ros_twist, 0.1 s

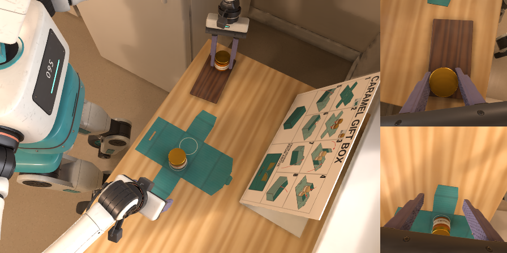R 397 -260 69, 13 22 -97, -86 50 0, 85. L 593 206 33, -6 -34 -94, -98 18 0, 52. Base. Camera 526 -416 925, -4 39 -92, 100 3 -3

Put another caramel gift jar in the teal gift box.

right_twist: {linear: {x: 0.000, y: 0.000, z: 0.000}, angular: {x: 0.00, y: 0.00, z: 0.00}}
right_gripper: {position: 0.085}
left_twist: {linear: {x: -0.025, y: -0.065, z: 0.110}, angular: {x: 0.00, y: 0.00, z: 0.00}}
left_gripper: {position: 0.042}
cmd_vel: {linear: {x: 0.000, y: 0.000}, angular: {z: 0.00}}
